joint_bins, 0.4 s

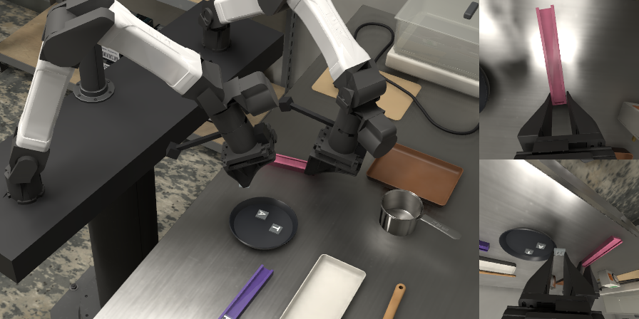R joints 42 21 110 22 93 11, 368 -25 57, 38 27 -89, -51 86 4, 19. L joints 20 54 66 68 85 34, 430 126 13, -15 -4 -99, -26 97 1, 28. Camera 964 -940 1150, -40 60 -69, 82 58 3

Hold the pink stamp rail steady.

153 131 121 138 96 82 30 114 133 125 138 116 134 95
